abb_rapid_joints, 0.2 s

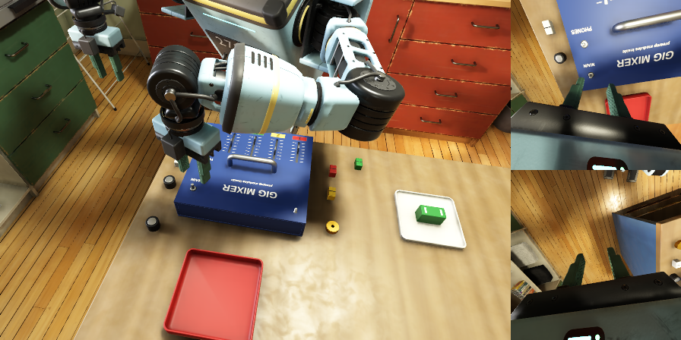R joints 135 50 -88 121 -76 95 -127, 428 -202 949, 0 1 -100, -33 94 1, 42. L joints 127 38 -81 92 95 -102 57, 551 203 951, 0 0 -100, -3 100 0, 42. Torso joints 333. Base. Camera 815 520 1420, -54 -36 -76, -57 82 2
T_ROB_R: MoveAbsJ [135.1,49.7,-88.0,121.3,-76.3,95.2,-126.7], vmax, fine, tool0;
T_ROB_R: g_MoveTo 42.1;
T_ROB_L: MoveAbsJ [127.4,37.8,-81.5,92.4,94.9,-101.7,57.1], vmax, fine, tool0;
T_ROB_L: g_MoveTo 42.2;
Set_torso [333.1];
Set_base [0.0,0.0,0.0];

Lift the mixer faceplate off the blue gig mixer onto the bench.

T_ROB_R: MoveAbsJ [134.8,49.7,-88.1,121.4,-76.5,95.0,-126.7], vmax, fine, tool0;
T_ROB_L: MoveAbsJ [127.7,40.6,-82.0,96.7,95.9,-101.1,49.7], vmax, fine, tool0;
Set_torso [334.8];
Set_base [-0.1,0.1,0.0];
